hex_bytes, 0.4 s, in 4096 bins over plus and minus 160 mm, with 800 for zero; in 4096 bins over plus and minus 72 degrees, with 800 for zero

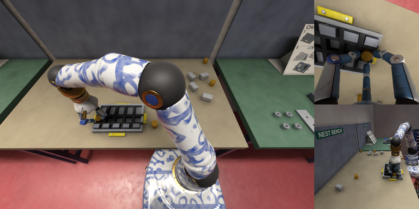R -291 495 274, -1 100 0, -97 -1 25, 37, tips 0 -26 146, 23 13 146, -23 13 147. Base. Head 0 55. Camera 1416, 0 82 57, 100 0 0

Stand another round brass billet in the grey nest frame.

7A75E86DA800800800B59800800800800800800800800800800800800800800
